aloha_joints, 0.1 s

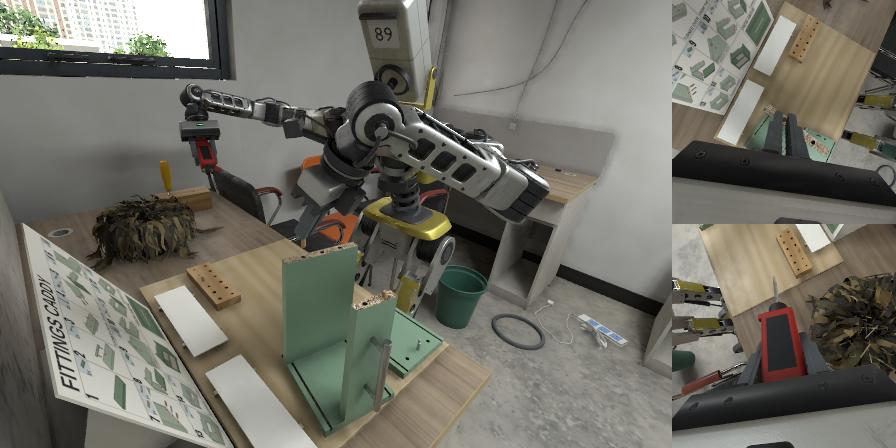R joints 70 85 -57 83 -61 94 -72, 402 -444 243, 15 53 -84, 96 -29 -1, 42. L joints 89 38 -63 70 101 -95 -44, 552 182 299, 9 -46 -88, -98 -18 0, 6. Torso joints 356. Base. Camera 869 530 533, -67 -60 -43, -69 72 6
[1.560, 0.663, -1.101, 1.221, 1.763, -1.663, -0.770, 0.06, 1.214, 1.492, -0.990, 1.447, -1.059, 1.637, -1.249, 0.38, 0.356, 0.000, 0.000, 0.000]

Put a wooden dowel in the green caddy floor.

[1.530, 0.675, -1.103, 1.244, 1.754, -1.639, -0.773, 0.00, 1.215, 1.494, -0.989, 1.448, -1.057, 1.638, -1.248, 0.29, 0.356, 0.000, 0.000, 0.000]
